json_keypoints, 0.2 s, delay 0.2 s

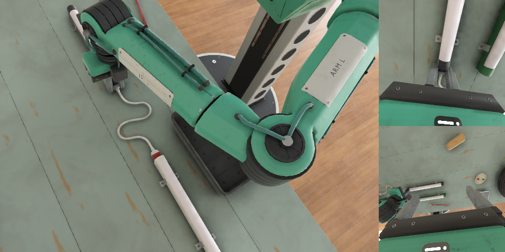R 644 -217 1137, 0 0 -100, 0 -100 0, 110. L 555 47 834, -1 0 -100, -100 1 1, 18. Camera 703 432 1464, -36 -29 -89, -84 52 17
{"right": {"points": [644.5, -217.2, 1256.6, 644.3, -152.0, 1136.7, 644.2, -282.0, 1136.5]}, "left": {"points": [556.0, 47.3, 954.4, 536.2, 47.4, 834.5, 574.1, 47.0, 834.2]}}

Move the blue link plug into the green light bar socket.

{"right": {"points": [644.6, -215.3, 1257.2, 644.5, -150.3, 1137.2, 644.5, -280.3, 1137.2]}, "left": {"points": [555.4, 69.6, 954.5, 544.7, 70.4, 834.5, 564.7, 70.2, 834.4]}}
